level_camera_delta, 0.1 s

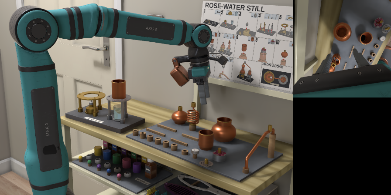R 209 443 1435, 17 99 -2, -27 3 -96, 66. Camera 598, 0 29 96, 100 0 0

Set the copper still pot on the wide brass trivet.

R551524478496485497500
